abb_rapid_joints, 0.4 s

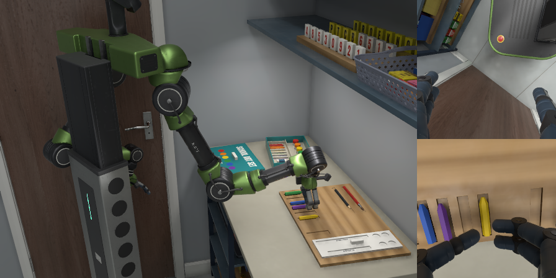R joints 43 18 95 39 -112 93, 471 -512 916, 1 -9 -100, -54 -84 7, 15, tips 0 -17 129, 12 15 130, -12 16 131. L joints 1 -48 125 0 -104 -1, 128 221 768, 21 0 -98, -98 0 -21, 126, tips 0 75 145, 12 -74 147, -12 -74 147. Torso joints 652. Base. Camera -724 -1385 1857, 58 71 -41, 76 -65 -4
T_ROB_R: MoveAbsJ [43.2,17.8,94.6,39.0,-111.7,93.2], vmax, fine, tool0;
T_ROB_R: g_MoveTo 15.2;
T_ROB_R: Set_thumb [0.0,-16.6,129.3];
T_ROB_R: Set_index [11.5,15.5,130.4];
T_ROB_R: Set_middle [-11.5,15.9,130.7];
T_ROB_L: MoveAbsJ [0.8,-48.3,125.0,-0.4,-104.5,-0.9], vmax, fine, tool0;
T_ROB_L: g_MoveTo 126.1;
T_ROB_L: Set_thumb [0.0,75.2,145.4];
T_ROB_L: Set_index [11.5,-74.1,146.5];
T_ROB_L: Set_middle [-11.5,-74.1,146.5];
Set_torso [652.4];
Set_base [0.0,0.0,0.0];

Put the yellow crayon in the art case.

T_ROB_R: MoveAbsJ [43.1,18.8,89.5,38.1,-110.6,91.9], vmax, fine, tool0;
T_ROB_R: g_MoveTo 18.8;
T_ROB_R: Set_thumb [0.0,-18.6,129.3];
T_ROB_R: Set_index [11.5,17.5,130.4];
T_ROB_R: Set_middle [-11.5,17.9,130.7];
T_ROB_L: MoveAbsJ [0.7,-48.3,125.0,-0.4,-104.5,-0.8], vmax, fine, tool0;
